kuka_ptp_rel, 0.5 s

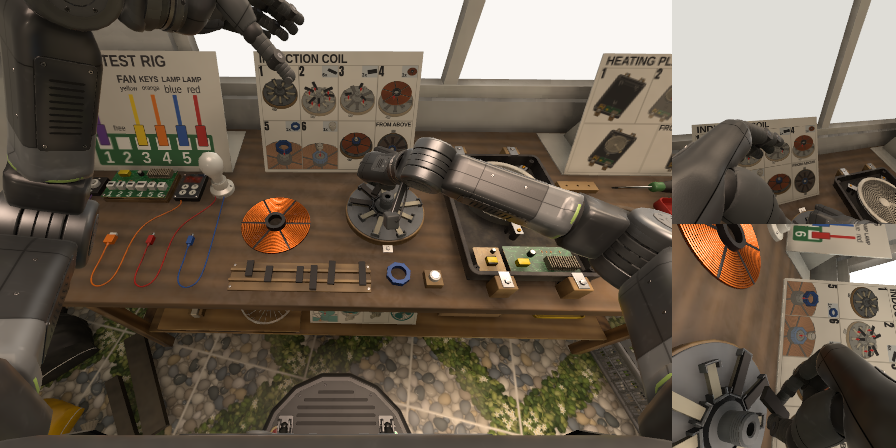R joints 65 37 -75 102 37 -56 2, 556 -102 95, 44 -27 -86, 52 86 0, 3, tips 15 34 124, 16 59 125, 7 45 62, -10 43 56, -22 42 51. L joints 68 29 -26 113 61 -86 71, 492 60 421, 9 -73 -68, -99 1 -14, 96, tips 15 12 123, 21 -106 124, 4 -106 125, -13 -107 122, -28 -104 102. Torso joints 304. Base. Head 0 52. Camera 84 0 585, 59 0 -81, 0 -100 0

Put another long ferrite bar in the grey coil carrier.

R: PTP_REL {A1 -3.26, A2 1.35, A3 1.47, A4 -8.27, A5 -2.53, A6 4.38, A7 1.04}
R: GRIP(0.0)
